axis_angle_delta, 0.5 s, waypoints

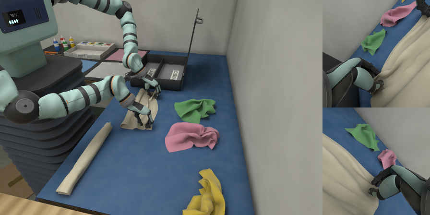R 439 38 12, 1 -1 -100, 100 2 1, 11, tips 13 29 104, 18 51 105, 4 55 105. L 410 259 12, 1 0 -100, -100 -3 -1, 12, tips 13 -30 103, 18 -56 105, 4 -54 105. Base. Camera 662 -528 527, -21 79 -58, 97 25 0

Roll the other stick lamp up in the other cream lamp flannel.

right position: -0.1 0.0 -0.3; rotation: 0.24 0.95 -0.19 0.3; gripper: 1.3; thumb: 0.0 -0.2 0.0; index: 0.0 0.2 0.0; middle: 0.0 -0.3 0.0
left position: -0.2 0.0 -0.2; rotation: -0.31 0.95 -0.03 0.2; gripper: 0.0; thumb: 0.1 -1.0 -0.3; index: -0.1 1.0 -0.2; middle: 0.0 0.5 -0.1
